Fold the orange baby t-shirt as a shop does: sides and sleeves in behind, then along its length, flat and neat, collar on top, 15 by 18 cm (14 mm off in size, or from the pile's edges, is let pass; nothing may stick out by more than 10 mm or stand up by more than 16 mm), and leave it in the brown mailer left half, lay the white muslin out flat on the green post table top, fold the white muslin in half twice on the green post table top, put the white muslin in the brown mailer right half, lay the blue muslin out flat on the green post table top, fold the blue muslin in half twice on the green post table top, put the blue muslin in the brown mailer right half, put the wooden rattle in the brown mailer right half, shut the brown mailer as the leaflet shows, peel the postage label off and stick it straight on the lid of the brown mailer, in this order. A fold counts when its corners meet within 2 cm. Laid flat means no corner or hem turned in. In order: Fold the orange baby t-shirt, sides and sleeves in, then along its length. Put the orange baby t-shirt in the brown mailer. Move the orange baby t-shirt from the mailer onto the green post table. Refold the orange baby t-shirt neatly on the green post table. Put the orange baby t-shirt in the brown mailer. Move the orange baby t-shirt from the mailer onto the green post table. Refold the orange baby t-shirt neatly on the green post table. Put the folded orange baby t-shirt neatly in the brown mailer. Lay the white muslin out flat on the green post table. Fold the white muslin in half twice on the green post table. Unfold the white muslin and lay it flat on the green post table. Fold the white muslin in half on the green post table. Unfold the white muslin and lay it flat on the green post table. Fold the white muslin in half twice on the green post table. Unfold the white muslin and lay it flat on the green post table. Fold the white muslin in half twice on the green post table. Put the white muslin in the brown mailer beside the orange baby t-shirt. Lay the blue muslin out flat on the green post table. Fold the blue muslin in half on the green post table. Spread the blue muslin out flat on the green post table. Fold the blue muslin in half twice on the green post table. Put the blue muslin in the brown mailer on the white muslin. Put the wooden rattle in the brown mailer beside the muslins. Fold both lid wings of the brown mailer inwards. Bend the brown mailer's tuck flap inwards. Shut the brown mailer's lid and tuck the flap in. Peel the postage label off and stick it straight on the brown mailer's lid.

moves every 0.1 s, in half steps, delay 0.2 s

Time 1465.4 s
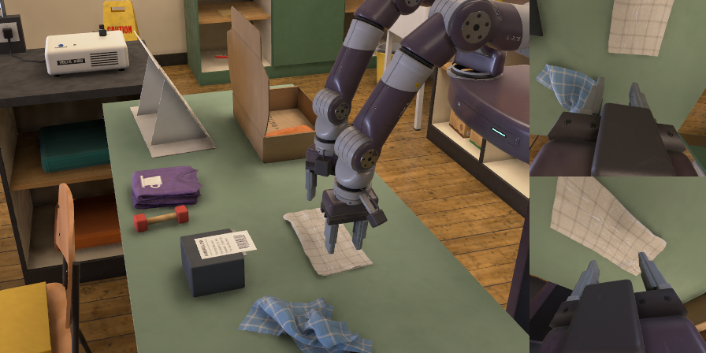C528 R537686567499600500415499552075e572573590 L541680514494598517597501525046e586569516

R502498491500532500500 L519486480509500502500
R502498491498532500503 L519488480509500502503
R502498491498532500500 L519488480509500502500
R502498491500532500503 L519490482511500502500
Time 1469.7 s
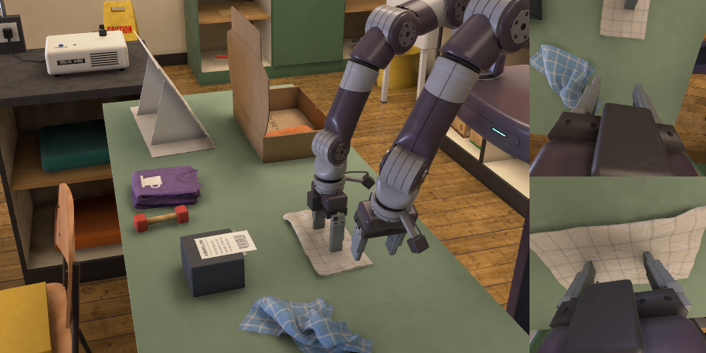C528 R537706561499600500468500595088e569591584 L552673500490593536597501525059e595566501

hold
R503504504502500500497
hold
R503506504
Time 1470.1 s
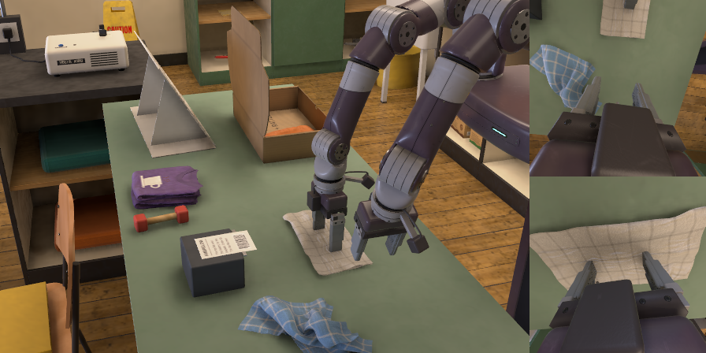C528 R537706561499600500468500595085e569591584 L552673500490593536597501525059e595566501

hold
R503504504
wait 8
R503506504
hold
R503504504
hold
hold
hold
hold
hold
R503506504
hold
R503504504
hold
hold
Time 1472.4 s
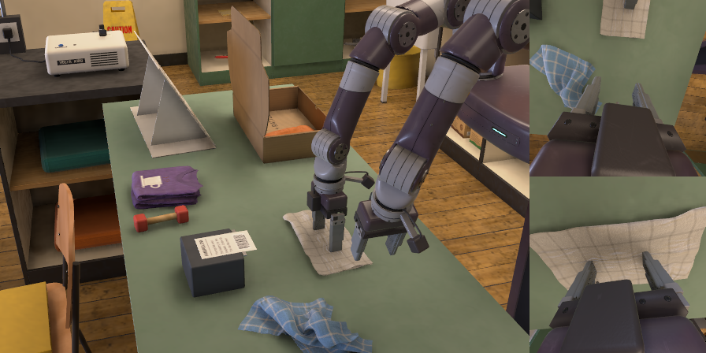C528 R537706561499600500468500595085e569592584 L552673500490593536597501525059e595566501

hold
hold
R503506504
hold
R503504504
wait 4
R503506504
hold
R503504504
hold
hold
hold
R503506504
hold
R503504504
L500498502
hold
hold
R503506504
R503506504500500500494
R503504504
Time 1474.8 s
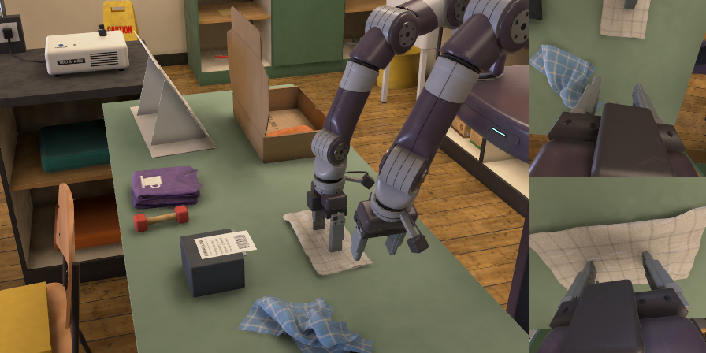C528 R537706561499600500468500595085e569591584 L552673500490593536597501525059e595566501

hold
hold
R503504504502500500495
hold
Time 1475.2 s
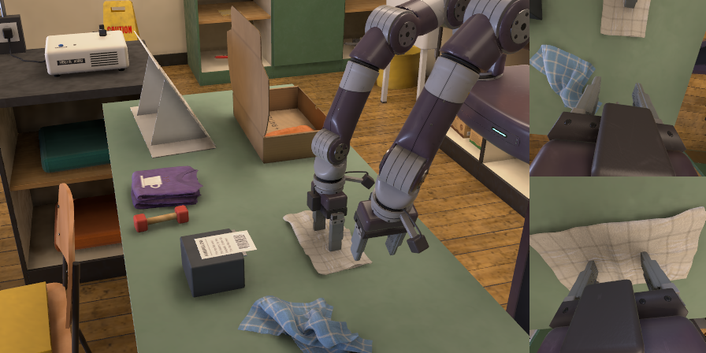C528 R537706561499600500467500595079e569591584 L552673500490593536597501525059e595566501

R503506504500500500495
hold
R503504504502500500495
hold
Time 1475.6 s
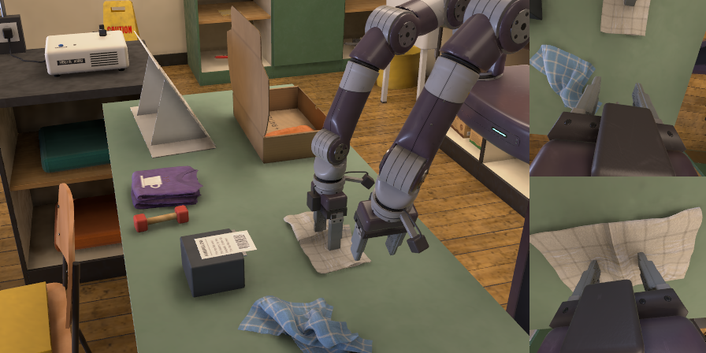C528 R537706561499600500467500595070e569591584 L552673500490593536597501525059e595566501

R503506504500502500495
hold
R503504504502500500494
hold
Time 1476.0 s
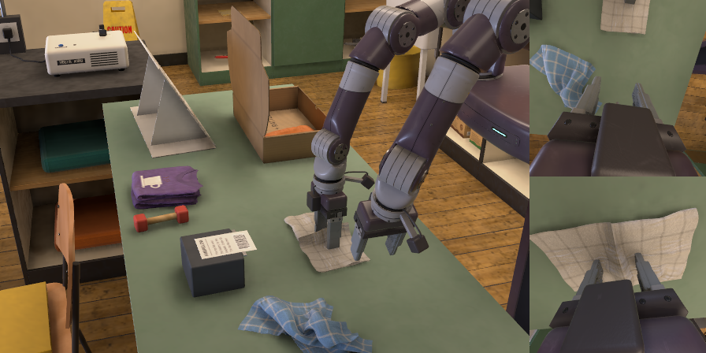C528 R537706561499600500468500595060e569592584 L552673500490593536597501525059e595566501

R503504504500500500495
hold
R503506504500500500495
hold
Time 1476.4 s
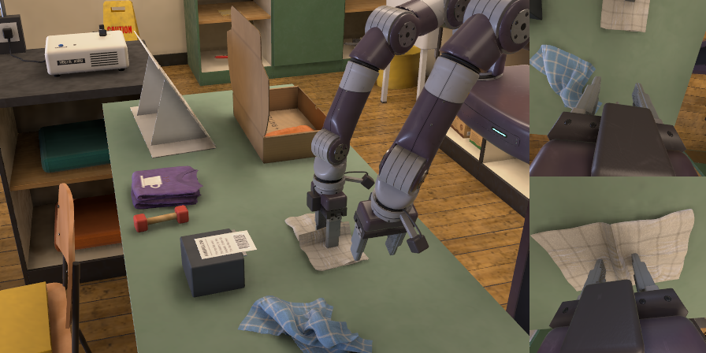C528 R537706560499600500468500595049e569591584 L552673500490593536597501525059e595566501

R503504504502500500495
hold
R503506504500500500495
hold
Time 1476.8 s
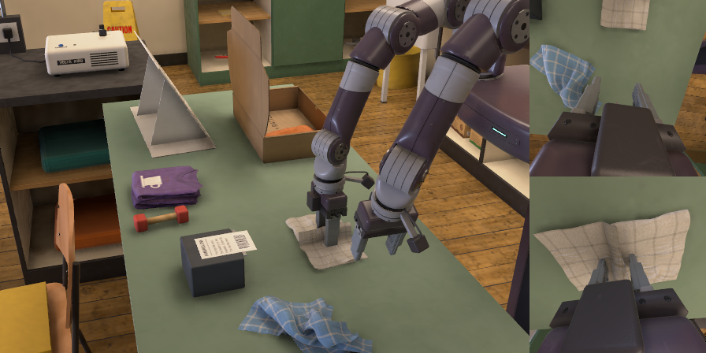C528 R536706560499600500467500595040e569592584 L552673500490593536597501525059e595566501

R503504506500500500495
hold
R503504504502502500494
hold
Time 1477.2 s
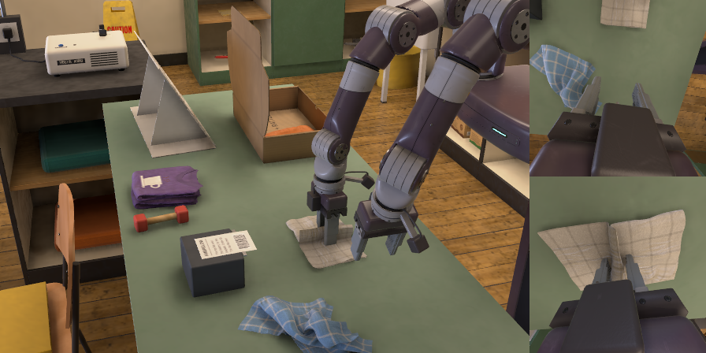C528 R536706561499600500467500595030e569591584 L552673500490593536597501525059e595566501

R503506504500500500495
hold
hold
R503504504
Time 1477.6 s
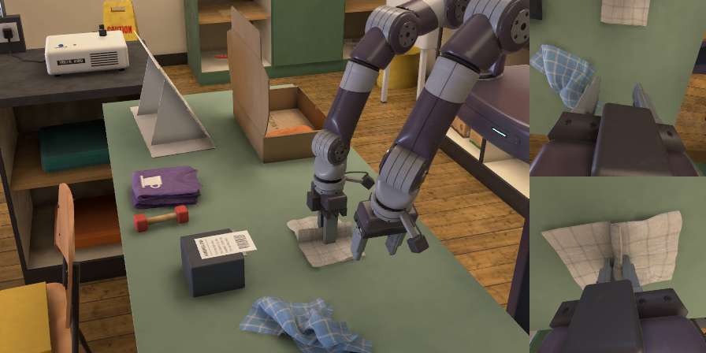C528 R536706561499600500468500595019e569591584 L552673500490593536597501525059e595566501

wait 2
R505504503500500500497
R505502503500500500508
R505500505502500498497
hold
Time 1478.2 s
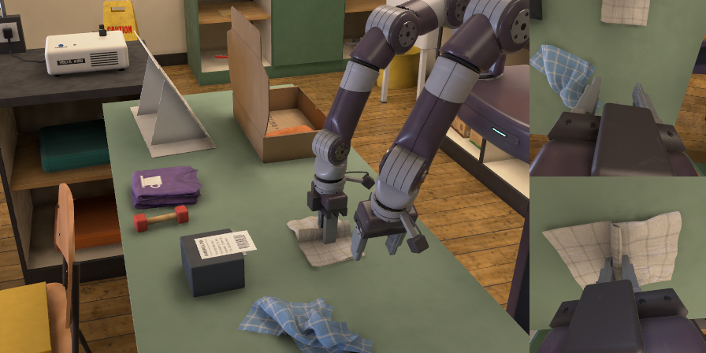C528 R537706560499600500468500595017e569591584 L552673500490593536597501525059e595566501

R503504504500500500497
hold
R503502504500500500497
hold
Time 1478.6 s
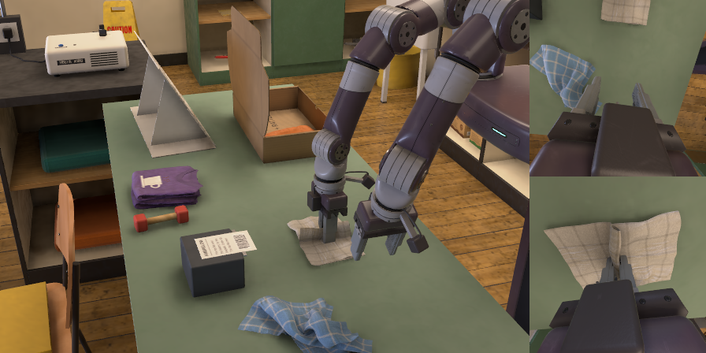C528 R537706561499600500467500595012e569591584 L552673500490593536597501525059e595566501

R502504502500500500497
hold
hold
R503502504
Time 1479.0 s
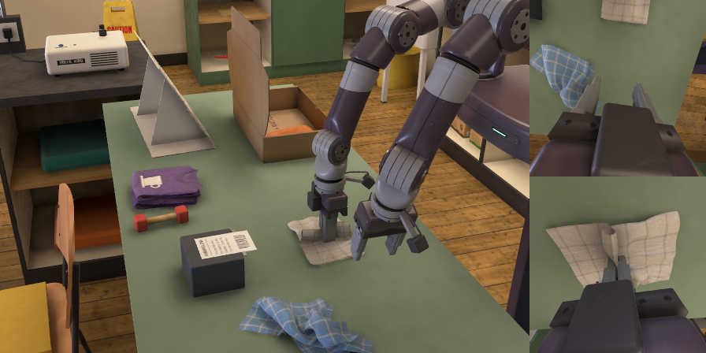C528 R537706561499600500467500595007e569591584 L552673500490593536597501525059e595566501

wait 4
R502504502
hold
hold
hold
R503500504
R503496504
R502490502
R502484502
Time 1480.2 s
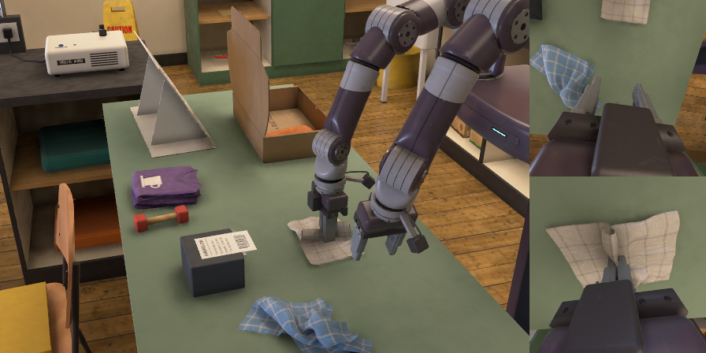C528 R537706561499600500467500595007e569591584 L552673500490593536597501525059e595566501

R502480502
R500478502
R500478502
R500480502
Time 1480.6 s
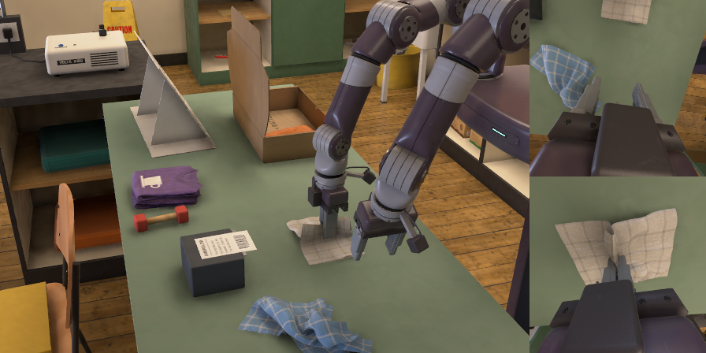C528 R537702561499600500467500595007e570588584 L552673500490593536597501525059e595566501

R500482502
R502482502
R502484502
R502490502
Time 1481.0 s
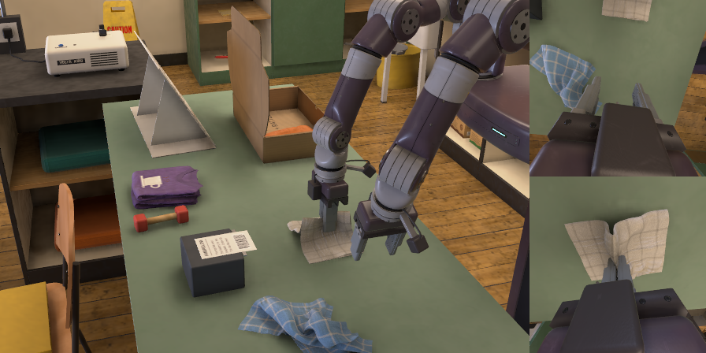C528 R537698561499600500467500595007e571584585 L552673500490593536597501525059e595566501

hold
R500496502
R500498502
hold
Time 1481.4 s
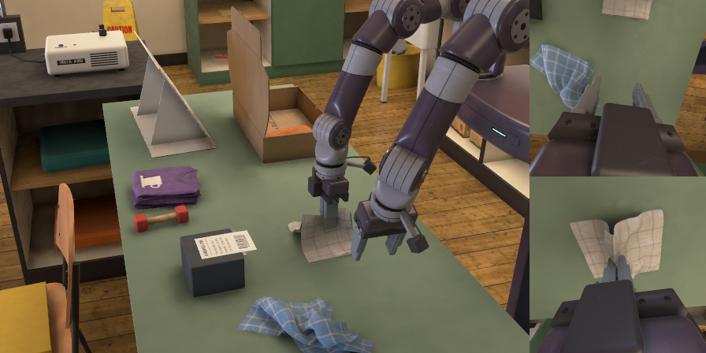C528 R537697561499600500467500595007e571583585 L552673500490593536597501525059e595566501

hold
R502494502
R502490502
R500486502500502500500
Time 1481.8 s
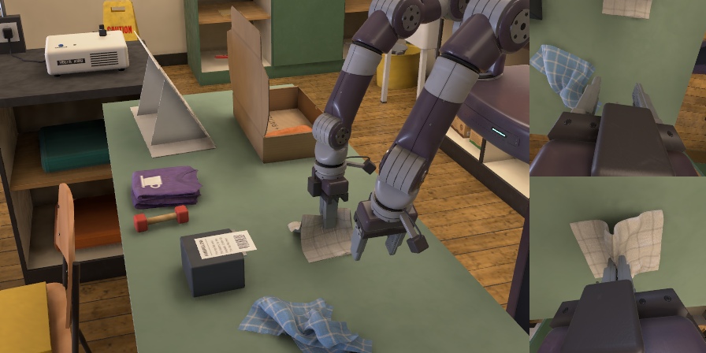C528 R537697561499600500467500595007e571583585 L552673500490593536597501525059e595566501

R500482502
R500478502
R502478502
R502480502500502500500
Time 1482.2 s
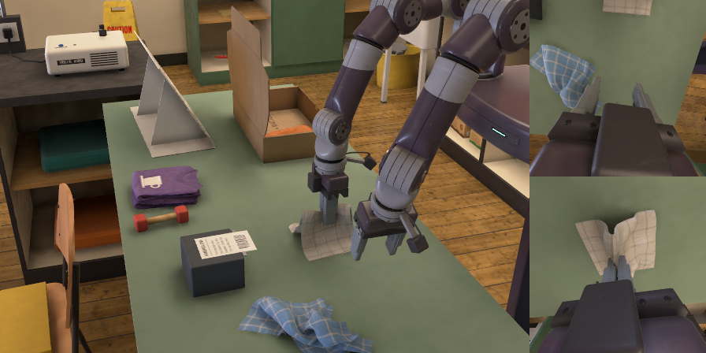C528 R537693561499600500468500595007e572580585 L552673500490593536597501525059e595566501

R502482502
R500484502
R500488502
hold
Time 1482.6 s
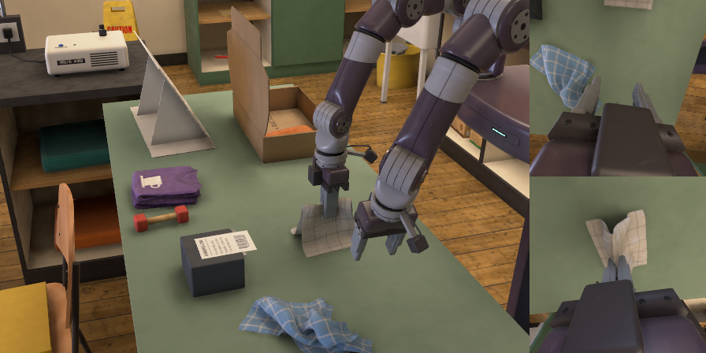C528 R537689561499600500469500595007e572577586 L552673500490593536597501525059e595566501

hold
R502498502
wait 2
R501492504
R501484506500502500500
R501476506
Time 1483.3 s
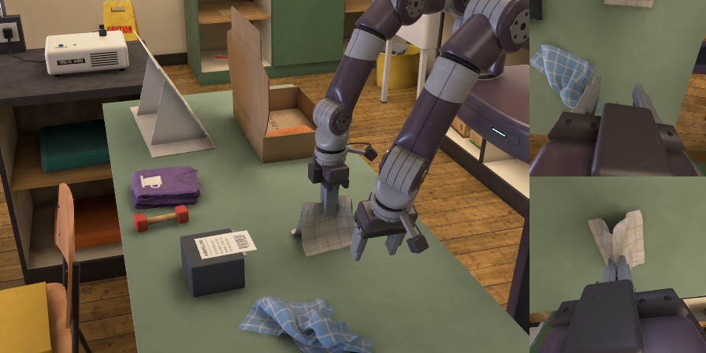C528 R537689561499600500469500595007e573576586 L552673500490593536597501525059e595566501

R501470508500502500500
R500470510500504500500
R498474513
R498478521500502500500
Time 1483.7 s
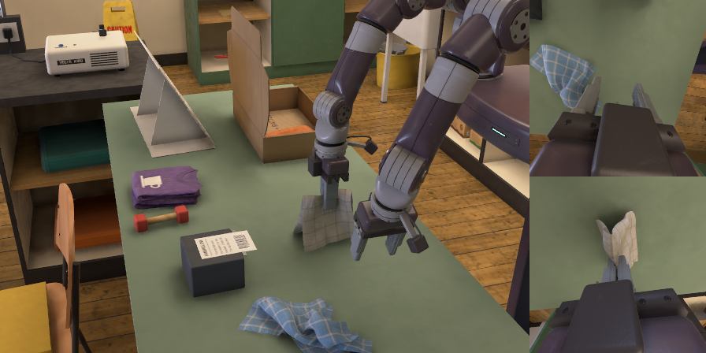C528 R537683562499600500471500596007e574572588 L552673500490593536597501525059e595566501

R497482527500502500500
R496486533
R495488538500502500500
R495492538
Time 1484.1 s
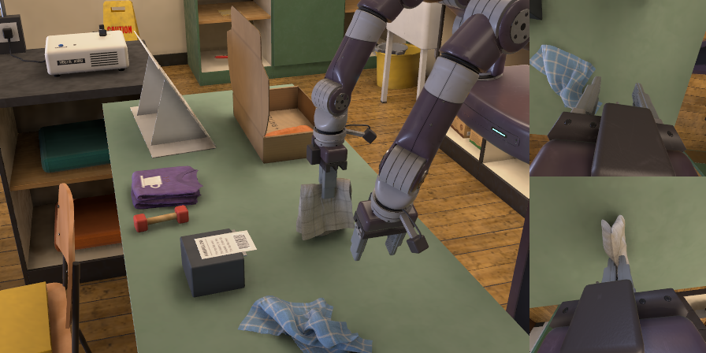C528 R536679566499600500472500596007e574568591 L552673500490593536597501525059e595566501

R495496536
R496500533
R496500533
R496500531
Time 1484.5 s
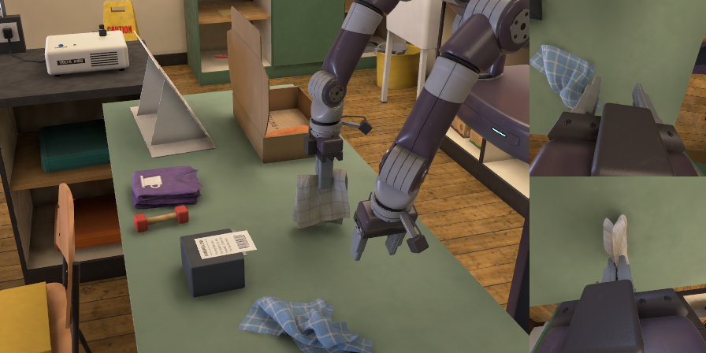C528 R534678574499600500473500596007e573566596 L552673500490593536597501525059e595566501

R495500529
R498500523
R499500518
R500498510
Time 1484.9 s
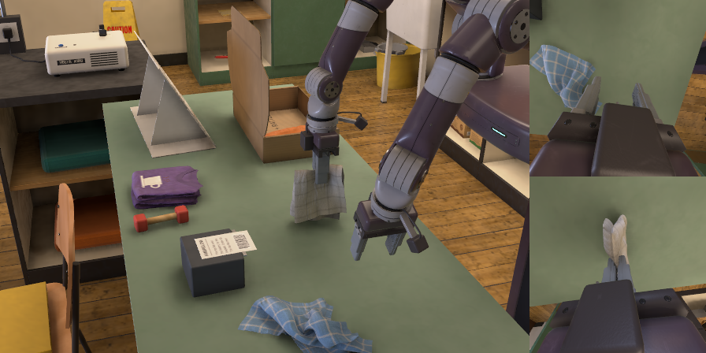C528 R533678580499600500473500596007e572566599 L552673500490593536597501525059e595566501

hold
hold
hold
hold
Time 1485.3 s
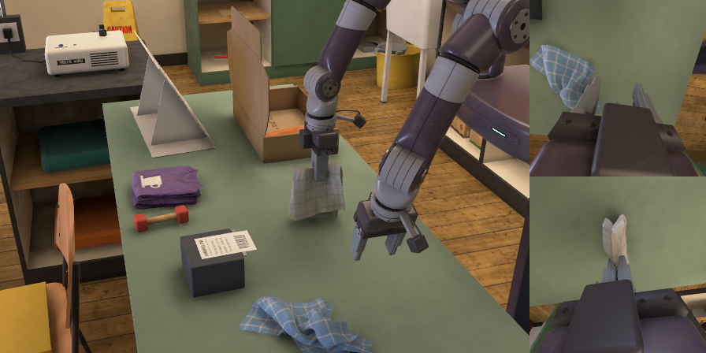C528 R533678582499600500473500596007e571565600 L552673500490593536597501525059e595566501

hold
hold
hold
hold
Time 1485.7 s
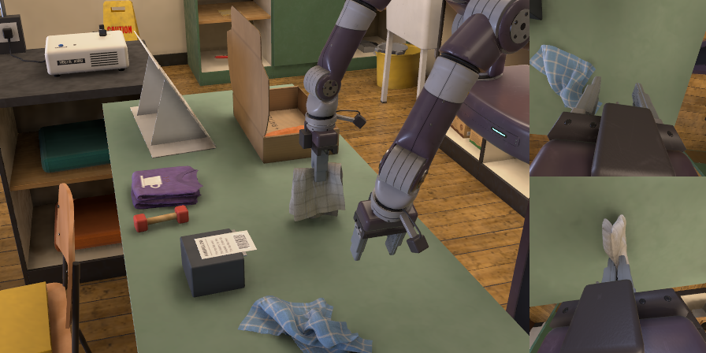C528 R533678582499600500473500596007e571565600 L552673500490593536597501525059e595566501

hold
hold
hold
hold
